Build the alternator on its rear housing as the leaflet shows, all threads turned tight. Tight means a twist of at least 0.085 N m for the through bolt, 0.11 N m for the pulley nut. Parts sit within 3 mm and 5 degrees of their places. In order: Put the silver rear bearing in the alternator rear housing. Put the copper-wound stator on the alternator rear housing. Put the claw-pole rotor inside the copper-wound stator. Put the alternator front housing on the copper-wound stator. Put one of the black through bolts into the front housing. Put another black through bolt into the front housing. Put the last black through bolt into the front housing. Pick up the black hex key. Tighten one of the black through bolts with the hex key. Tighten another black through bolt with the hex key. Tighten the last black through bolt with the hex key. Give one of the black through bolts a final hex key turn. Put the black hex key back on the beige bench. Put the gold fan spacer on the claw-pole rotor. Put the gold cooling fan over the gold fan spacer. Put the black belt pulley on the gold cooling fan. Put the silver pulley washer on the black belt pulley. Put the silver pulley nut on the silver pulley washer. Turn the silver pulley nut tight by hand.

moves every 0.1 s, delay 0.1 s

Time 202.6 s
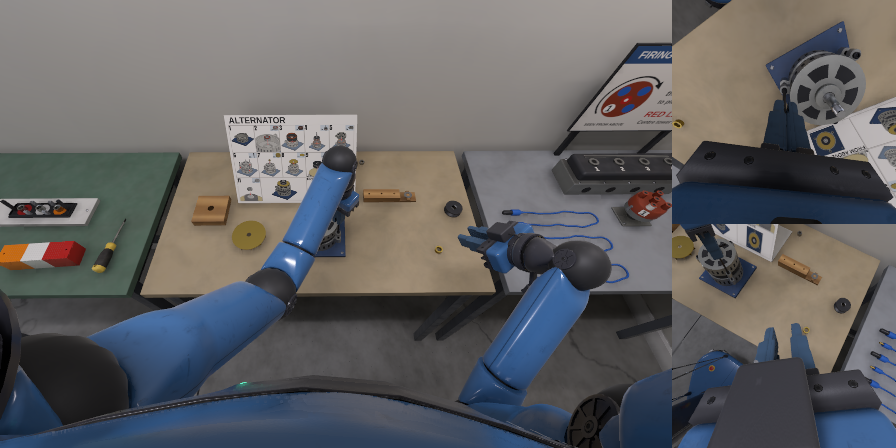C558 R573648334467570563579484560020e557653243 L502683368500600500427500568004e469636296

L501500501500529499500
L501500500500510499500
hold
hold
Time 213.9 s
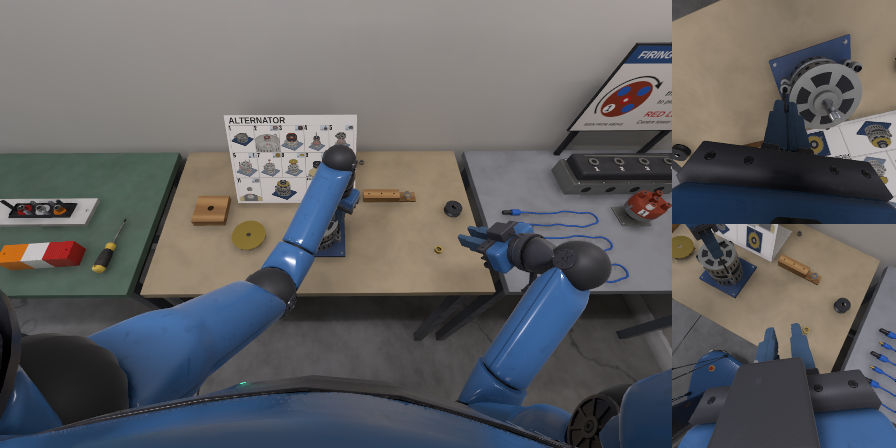C558 R573648334467570563579484560020e557653243 L502683368500600500413500549004e469636296

hold
L499503499500512500500
L499503499500523500500
L499503499499526500500
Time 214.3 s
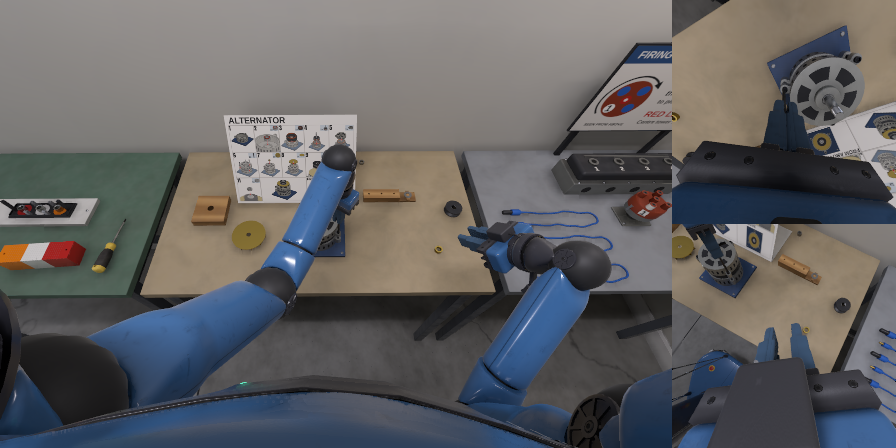C558 R573648334467570563579484560020e557653243 L502683368500600501422500563004e469636296

L499503499499526500500
L499503499500526501500
L499503499500525501500
L499503499499516500500
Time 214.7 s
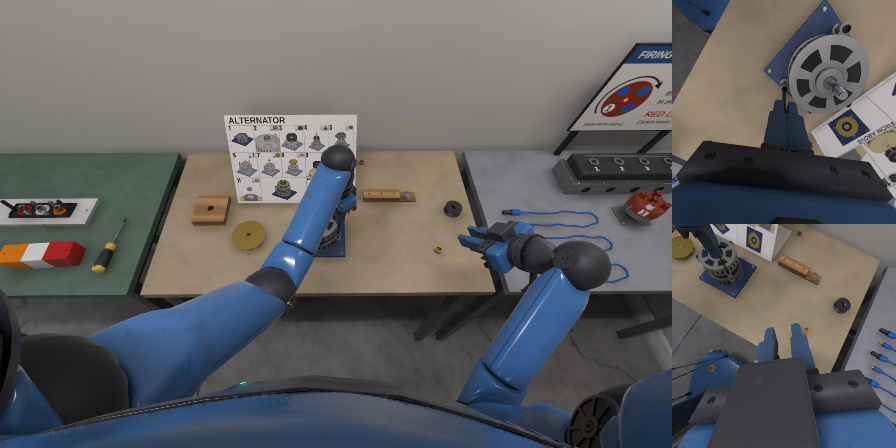C558 R573648334467570563579484560020e557653243 L502683368501600501448500585004e469636296

hold
hold
L499497499
L499491499
